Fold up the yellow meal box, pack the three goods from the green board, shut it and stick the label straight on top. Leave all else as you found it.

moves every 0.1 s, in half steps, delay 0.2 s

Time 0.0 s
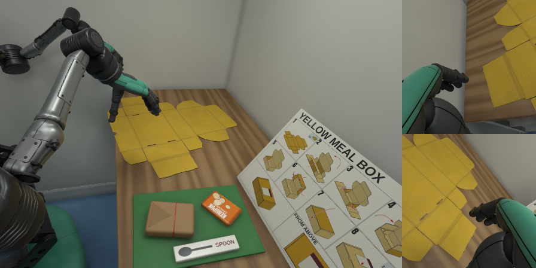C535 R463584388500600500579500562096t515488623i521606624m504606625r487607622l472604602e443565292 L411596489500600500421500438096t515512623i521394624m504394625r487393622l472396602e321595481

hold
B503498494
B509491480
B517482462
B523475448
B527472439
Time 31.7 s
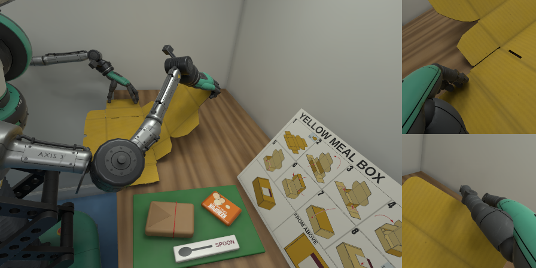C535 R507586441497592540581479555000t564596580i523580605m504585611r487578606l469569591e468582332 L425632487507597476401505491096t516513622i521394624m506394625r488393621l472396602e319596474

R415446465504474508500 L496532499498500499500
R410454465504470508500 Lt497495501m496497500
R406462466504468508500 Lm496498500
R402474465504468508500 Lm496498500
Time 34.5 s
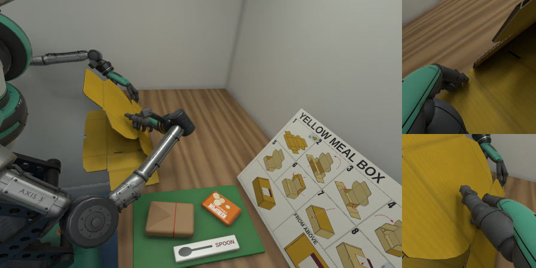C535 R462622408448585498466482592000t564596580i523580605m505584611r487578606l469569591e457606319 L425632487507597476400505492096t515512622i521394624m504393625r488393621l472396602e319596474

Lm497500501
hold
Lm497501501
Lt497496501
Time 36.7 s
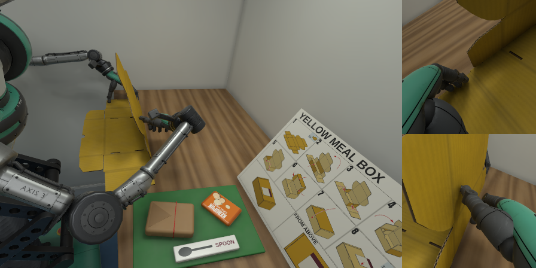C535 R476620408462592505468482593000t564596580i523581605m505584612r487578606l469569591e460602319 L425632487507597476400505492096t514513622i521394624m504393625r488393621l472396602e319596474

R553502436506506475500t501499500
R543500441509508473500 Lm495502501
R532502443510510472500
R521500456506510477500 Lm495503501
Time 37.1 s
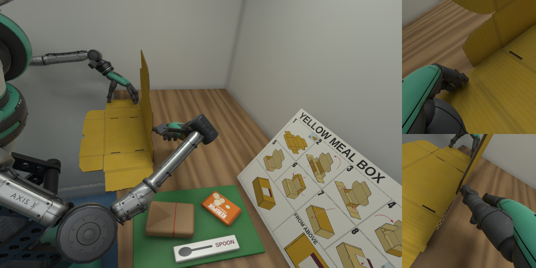C535 R492620393481597512469483594000t564596580i523581605m505584611r487578606l469569591e459600304 L425632487507597476400505492096t514513622i521394624m504393625r488393621l472396602e319596474

R511500479502504488500t499500500
hold
R503504505500500500500
hold
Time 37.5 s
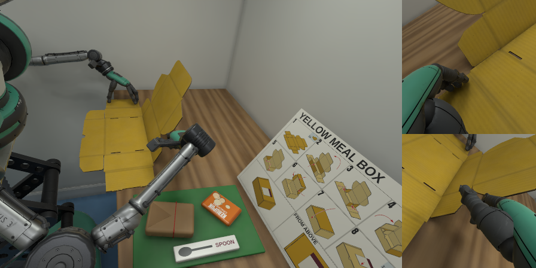C535 R495620385495598517471483594000t565595580i523581605m505584611r487578606l469569591e456600296 L425632486507597476400505492096t514513622i521394624m504393625r488393621l472396602e319596474

hold
Rt501500500 Lm496503500
Rt508489508i500503507m500501502
Rt511460526i499511516m500506506r500502504l500502503
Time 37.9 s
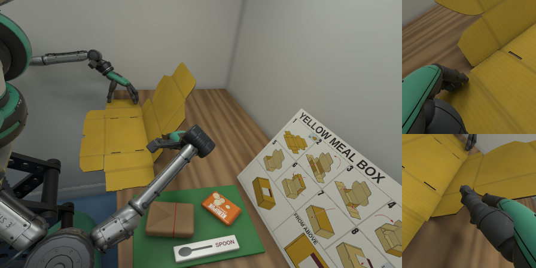C535 R496620385495598517471482594000t564595580i523581605m505584611r487578606l469569591e456600296 L425632486507597476400505492096t514513622i521394624m504393625r488393621l472396602e319596474

Rt491430540i498521517m500511510r500514512l502512511
R501500504t452413535i498517510m499518511r501523514l503525513
Rt448434518i499507503m499512506r501522510l503530506 Lm497504502
Rt460465503i500501501m500506503r501511503
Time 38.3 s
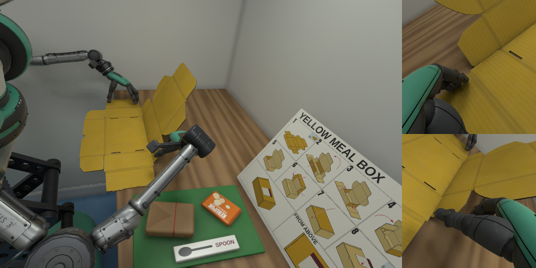C535 R495620386495598517471482594058t558527622i521602624m505597622r487593618l470583603e456600296 L425632487507597476400505492096t514513622i521394624m503393624r488393621l472396602e319595474

Rt483484497i500503500m500504501r500504501l501506499
R503502505t491493498r500502500l501501500
Rr500502500l501501500
Rt498498499l500502499
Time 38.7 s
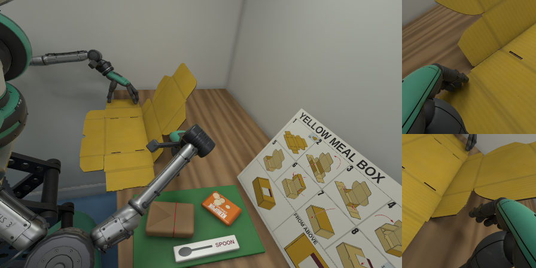C535 R495620386495598517471482594096t517490624i521604625m504606625r488606622l472602603e456600296 L425632487507597476400505492096t515513622i521394624m504393625r488393621l472396602e319596474

hold
hold
hold
hold
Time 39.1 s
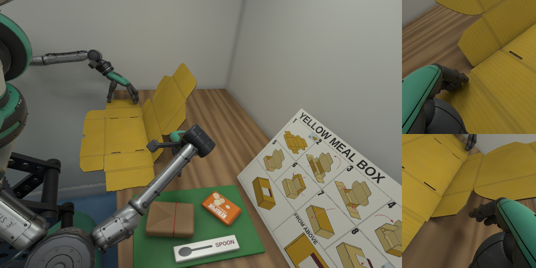C535 R495620386495598517471482594096t515488623i521604625m504606625r488606622l472604602e456600296 L425632487507597476400505492096t515513622i521394624m504393625r488393621l472396602e319596474

R501526504497500516500t500503501i500499500m500497500r500497500l500498501
R499548504494500530500
R494550504492500537500r500498500 Lm498505502
R488536504492500535500t500506501i500501499m500497500r500498500
R476520502494502530500t500506501i500500499m500495500r500495500l500499501
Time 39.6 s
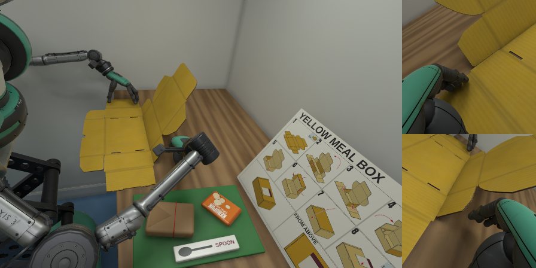C535 R495626385482597515474481595096t515490624i521599626m504604625r488604622l472602603e456601299 L425632487507597476400505492096t515513622i521394624m504393625r488393621l472396602e319596474

R462506500497506522500i500501499m500495500
R442484497502508507500r500497500 Lm497504501
R424468500504512493500t500504500i500501498m500496500r500496500l501496502
R424464512504520487500t500504500i501497498m500495500r500495500l501492504e466498432 Lm497504501
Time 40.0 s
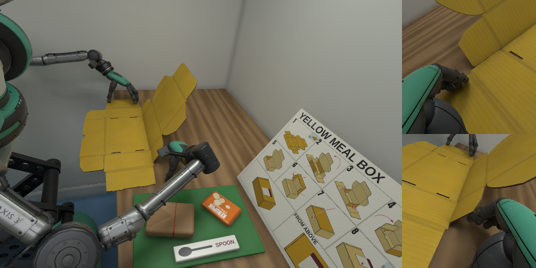C535 R486628385465593514481479596086t515496625i520595627m504598625r488599622l472601604e454604298 L425632487507597476400506492096t515513622i521394624m504394626r488393621l472396602e318596474

R435472531502526488500t500504500i501507498m500495500r500495500
R444480540501532490500t500504500i501511499m500495500r500495500l500497502
R449486546501534492500i500499499m500499500r500495500l500497501
R457490545497536495500t500514500i500487500m500497500
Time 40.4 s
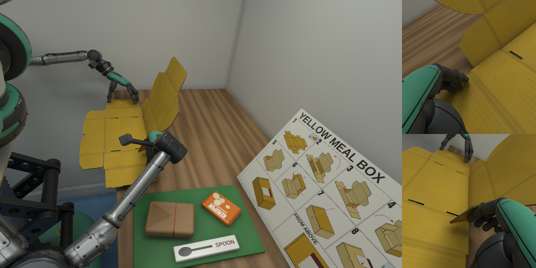C535 R472622389477595520496478598080t515501625i521600626m504592625r488593622l473594608e448604287 L425632487507597476400506492096t515513622i521394624m504394625r488393621l472396602e319596474

R466494543494536498500t501527499i500481500m500494500
R476500545493536502500t502536495i500481499m500489499r500496500l499499500
R484502547492534504500t502528494i500482498m500488499r500491500l499494500
R491504545490534503500t501518494i500483497m500485499r500488500l499491500
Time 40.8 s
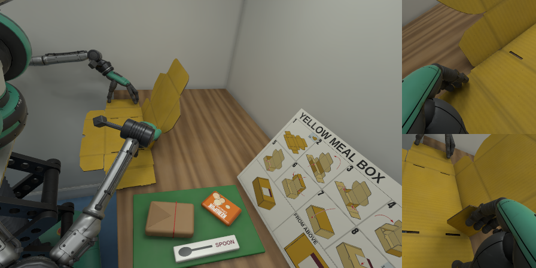C535 R465620397484596522518481596048t516521625i521583626m504586625r488589622l473588609e446605286 L425632487507597476400506492096t515513622i521394624m504394625r488393621l472396602e319596474

R495504545489534502500t498480503i500504500m500496501r500492500l499495499
R499506542485534506500
R501504540481532506500m500505502l500499500
R504506539478530507500m500504501 Lm498504501
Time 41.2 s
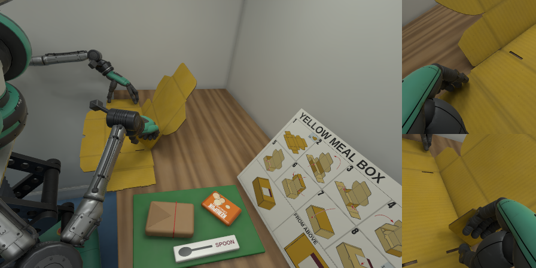C535 R463621405487597520542488590026t516531622i521571625m504572624r488578622l472580609e448609295 L425632487507597476400506492096t515513622i521394624m504394625r488393621l472396602e319596474

R507508541478530507500
R511512537478530507500m501503500
R512510534478526507500
R509508522485516506500
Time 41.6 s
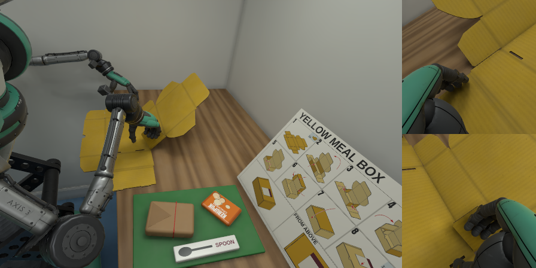C535 R463622412485598509562503578044t515518624i521576625m504576626r488577622l472579610e451611310 L425632487507597476400505492096t515513622i521394624m504394625r488393621l472396602e319596474

R504504512
hold
R503496503
R516466501500500500500m499500500
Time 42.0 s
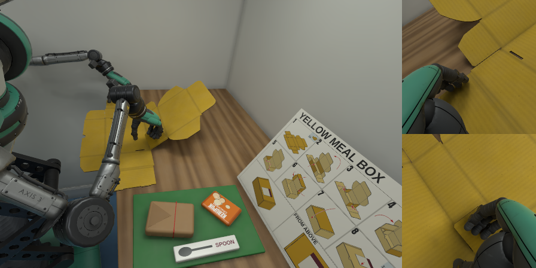C535 R464623415482598503569511571045t515518624i521576625m505577626r488577622l472579610e453610320 L425632487507597476400505492096t515513622i521394624m504394625r488393621l472396602e319596474

R529436501500498500500r500499500l500499500 Lm497505501
R532442500501488503500t500505500i500498500m500499500
R525464500503478505500t501509499i500496499m500497499r500499500
R522482499503470505500t501512498i500494499m500496499
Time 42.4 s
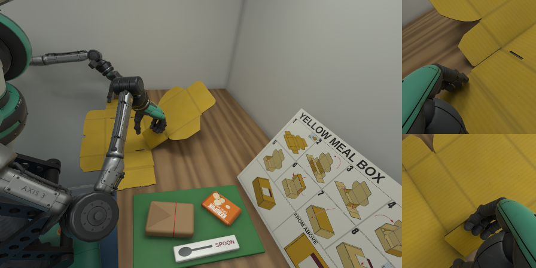C535 R469613415482598503567510574043t515518624i521576625m504577626r488577622l472578610e456606322 L425632487507597476400505492096t515513622i521394624m504394625r488393621l472396602e319596474

R521490501504466506500t500496500i500501500m500499500
R518492504504464506500
R515494505504464508500
R513496506504464508500t500497501
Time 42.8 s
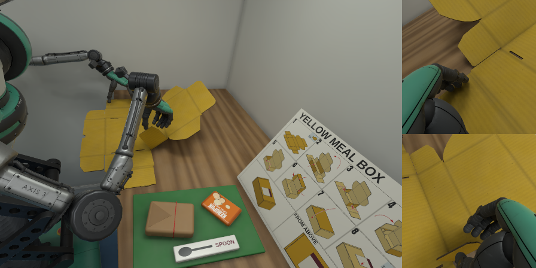C535 R472610414477597501547510588039t515521624i521574625m504575625r488576622l472578610e458603321 L425632487507597476400505492096t515513622i521394624m504394625r488393621l472396602e319596474

R511498506504466506500
R507496504504466506500
R505498504504464508500
R503500505504464508500 Lm497505502
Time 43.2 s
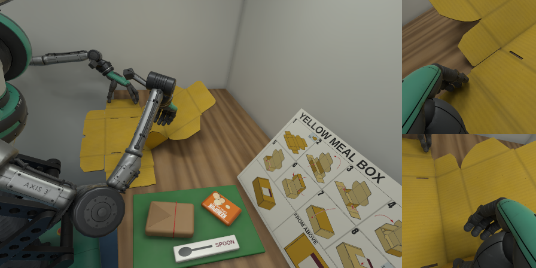C535 R474608414473596498523509597042t515518625i521575625m504575625r488576622l472578610e460602323 L425632487507597476400505492096t515513622i521394624m504394625r488393621l472396602e319596474

R499500504504466506500
R495500503504466506500
R491500501504464508500
R489502502504464508500
